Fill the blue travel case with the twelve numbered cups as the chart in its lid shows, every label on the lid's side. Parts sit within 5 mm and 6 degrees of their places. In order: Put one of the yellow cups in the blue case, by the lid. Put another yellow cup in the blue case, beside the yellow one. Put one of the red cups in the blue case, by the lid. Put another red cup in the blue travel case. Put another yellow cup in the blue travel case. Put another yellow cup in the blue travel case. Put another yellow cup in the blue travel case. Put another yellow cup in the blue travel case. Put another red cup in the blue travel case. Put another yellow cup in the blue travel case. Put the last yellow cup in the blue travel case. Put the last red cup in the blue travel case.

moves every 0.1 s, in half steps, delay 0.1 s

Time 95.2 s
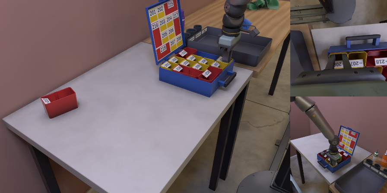C535 R576624482500600500442500418022e599498426

hold
hold
R500486500
R500468500
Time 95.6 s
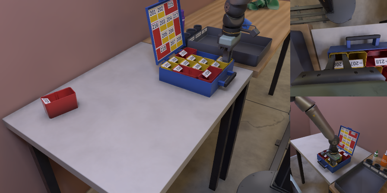C535 R576623482500600500442500419022e600497426

R496450499
R489440495502500502500
R471442481503500506500
R450450470504500512540
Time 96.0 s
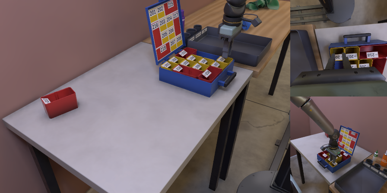C535 R573611480498600501442500418022e608492420

R426452459506500517540
R413448449509500521540
R406444444507500523540
R404444444507500523535
